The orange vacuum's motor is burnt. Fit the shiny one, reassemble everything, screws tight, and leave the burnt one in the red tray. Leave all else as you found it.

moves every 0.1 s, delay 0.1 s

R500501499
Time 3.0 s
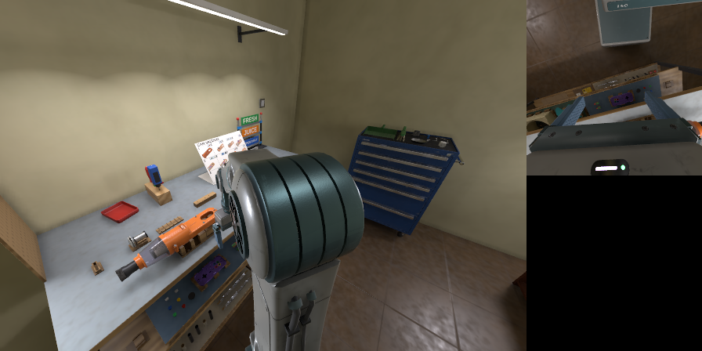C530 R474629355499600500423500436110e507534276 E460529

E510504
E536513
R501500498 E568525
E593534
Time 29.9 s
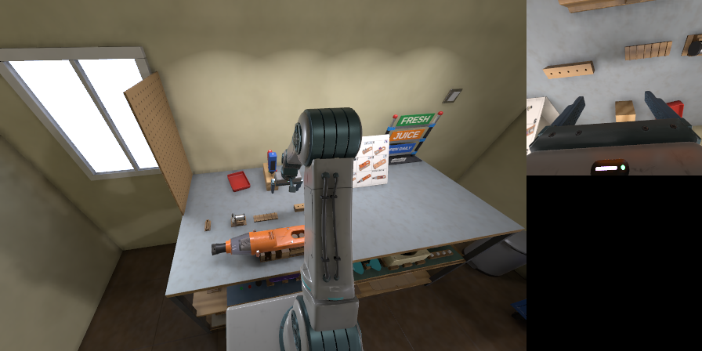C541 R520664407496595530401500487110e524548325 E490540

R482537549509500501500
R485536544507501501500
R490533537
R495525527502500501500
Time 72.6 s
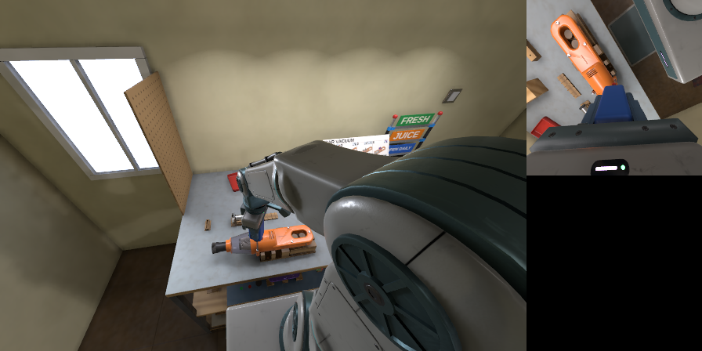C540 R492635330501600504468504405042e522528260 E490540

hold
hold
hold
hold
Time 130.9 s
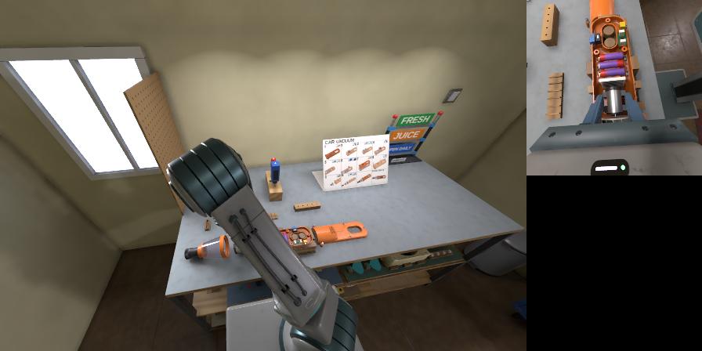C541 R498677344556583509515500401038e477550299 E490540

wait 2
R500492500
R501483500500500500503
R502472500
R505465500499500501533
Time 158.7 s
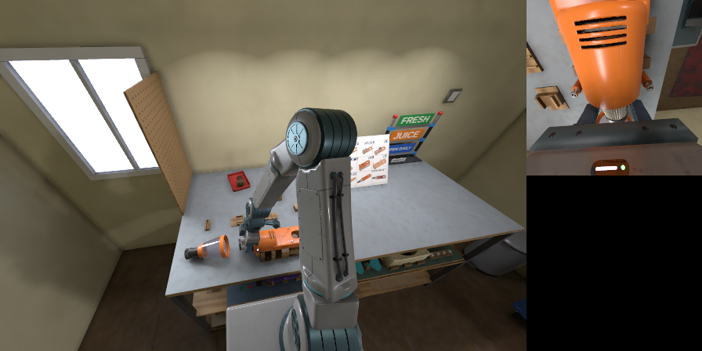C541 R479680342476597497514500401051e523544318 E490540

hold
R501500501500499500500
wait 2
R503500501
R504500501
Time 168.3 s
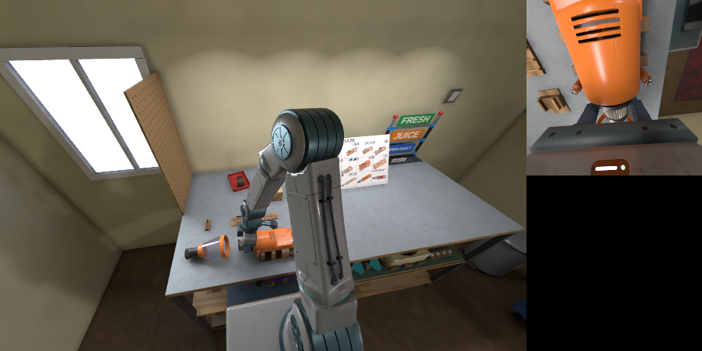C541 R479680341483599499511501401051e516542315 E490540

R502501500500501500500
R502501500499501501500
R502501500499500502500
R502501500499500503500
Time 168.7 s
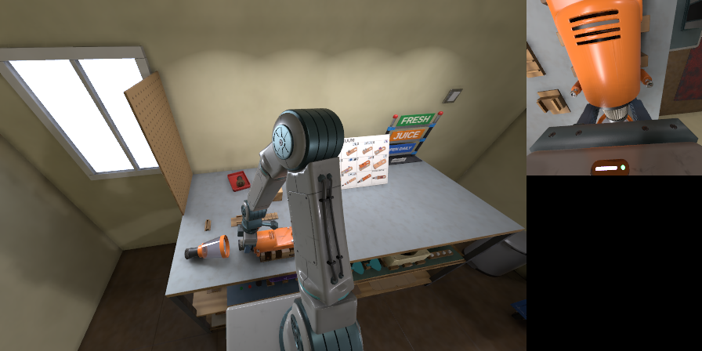C541 R479680342482598498510500401051e517543316 E490540

R501501500499500504500
R501501499499500505500
R501500499500500504500
R501500499500500503500
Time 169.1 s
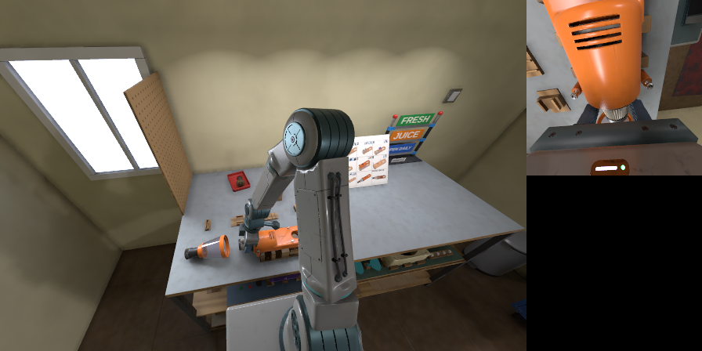C541 R479680342476597498510500401051e523543318 E490540

hold
hold
hold
hold
R502500500
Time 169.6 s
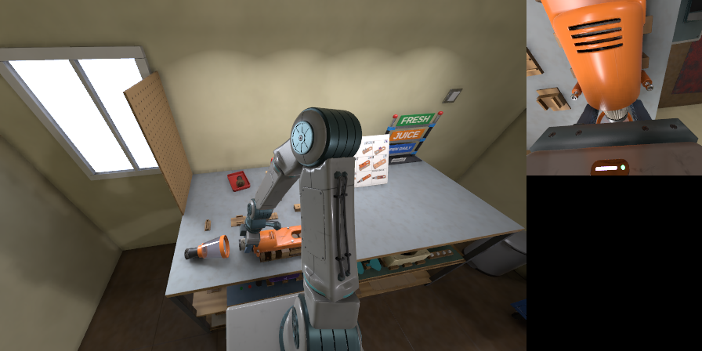C541 R479680341474597497511500401051e525544318 E490540

R503500500
R504500500
hold
R501500500
R498500500
R497500500
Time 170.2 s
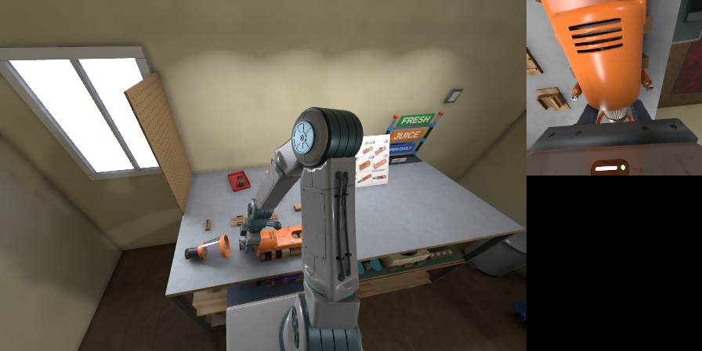C541 R479680341474596497511500401051e525544319 E490540

R497500499
hold
hold
hold
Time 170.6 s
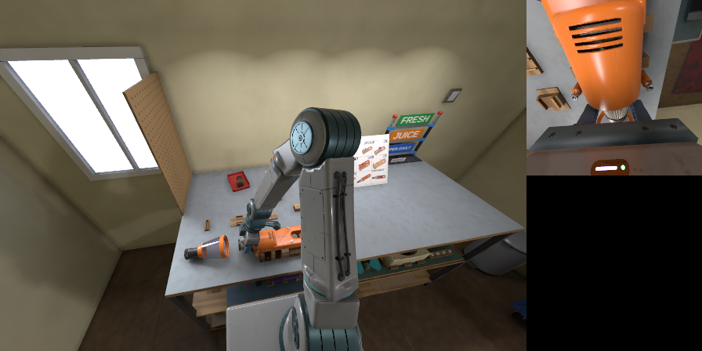C541 R479680341474596497511500401051e524544318 E490540

R499500499500501500526
hold
hold
R500500500
R501500501
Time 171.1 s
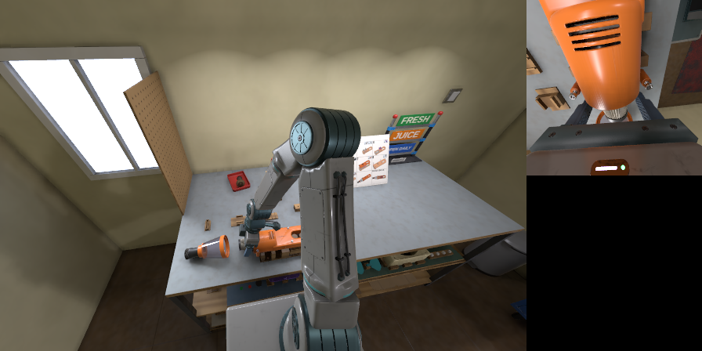C541 R479680341474597497510500401077e524544318 E490540

hold
hold
hold
R496493499
R491486499500500499532
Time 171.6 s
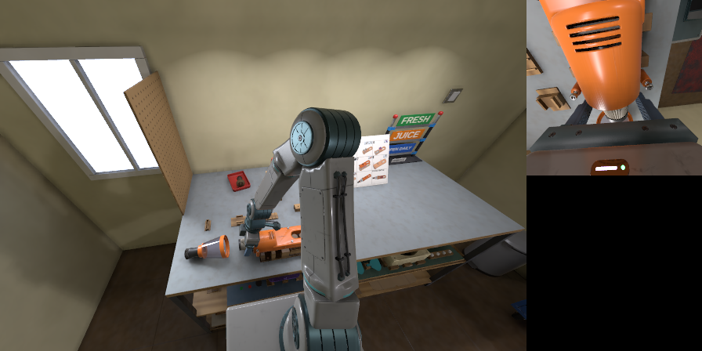C541 R478679341474596497510500401077e524543317 E490540

R483478501500499494500
R476473504501498488518e465488470
R468473505502498482500e459493473
R465476505503498478500e456501482
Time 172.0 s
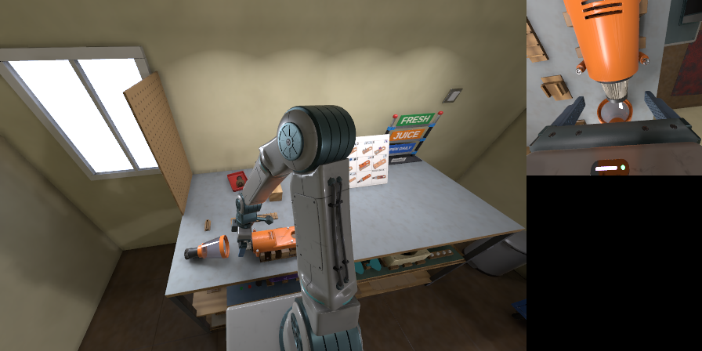C541 R468668342489599498512499401109e512539307 E490540

R466486503504498479500
R471498500504498483500
R482508499502499490500
R492512500501499496500
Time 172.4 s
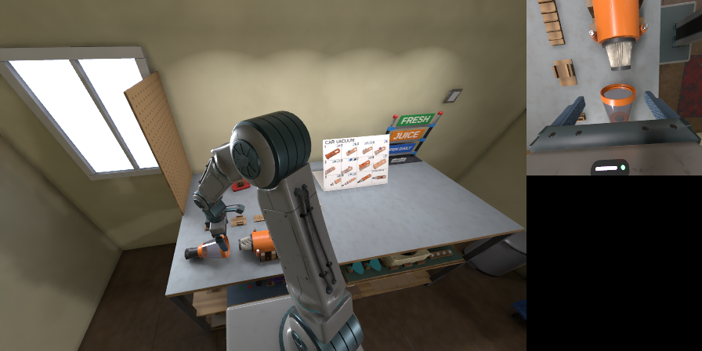C541 R457666342513599502515500401109e496543305 E490540

R499509500500500499500
hold
hold
hold
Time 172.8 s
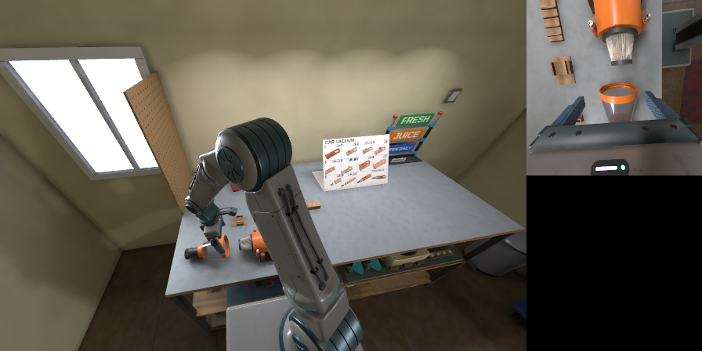C541 R456669342515599502515500401109e494544306 E490540

hold
R500506496500501500500
R500514493500502500500
R500523494500502500500
R500529497
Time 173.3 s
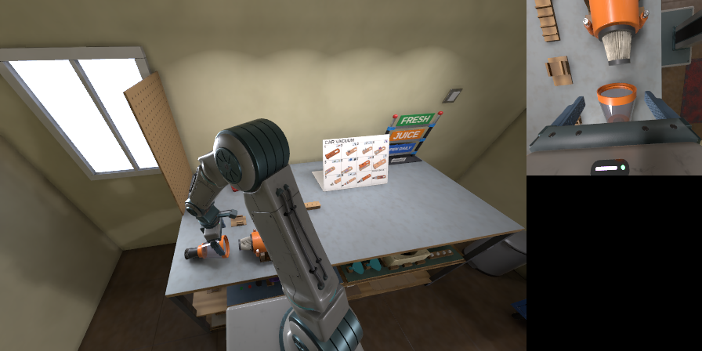C541 R456673340515599502513500401109e491546308 E490540

R500531499
R500530500
R500524499
R500516499
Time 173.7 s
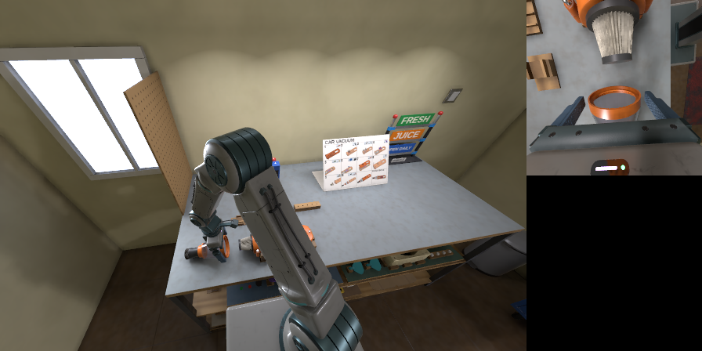C541 R456686340515599502512500401109e485553313 E490540

R500507500
hold
hold
R501500500500501500460
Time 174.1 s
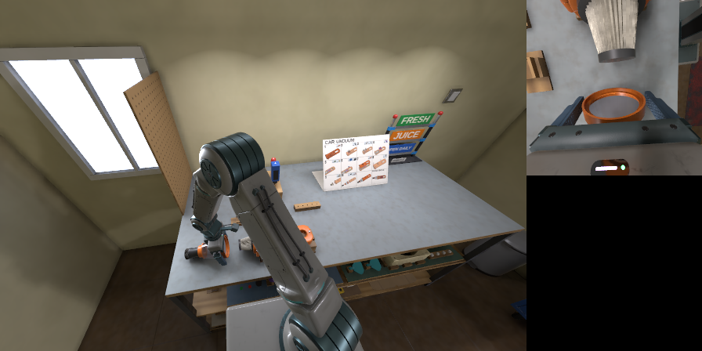C541 R456689340515599502512500401109e484554314 E490540

R501500500500500500460
R500500500500500500460
R500500500500500500490
R500500500500500500490
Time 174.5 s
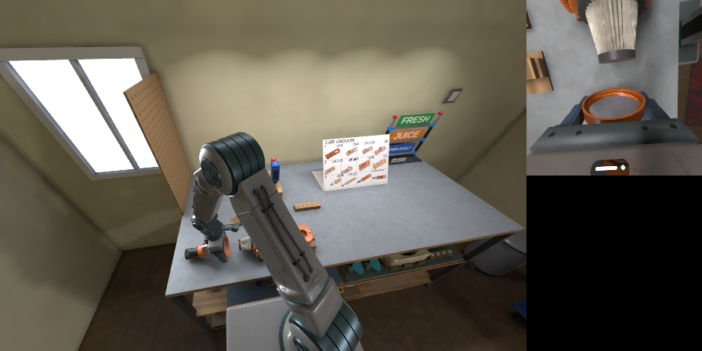C541 R456689340515599502512500401089e484554314 E490540

R500500500500500500490
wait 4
R502493500
R505488500500500501500
R513489499500499504500
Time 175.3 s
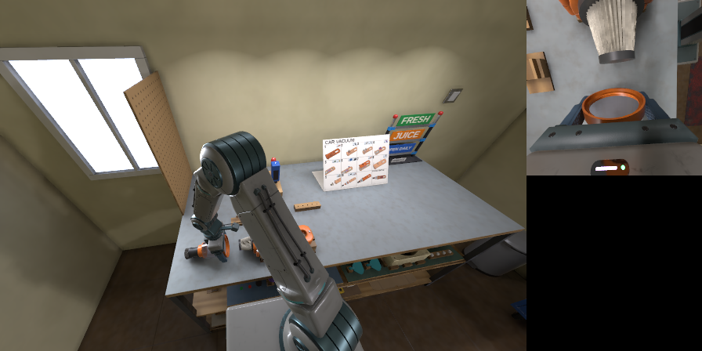C541 R457686340514599502512500401089e486552313 E490540

R519494498499498506500
R518497499499498505500
R514499499499498504500
R507500499
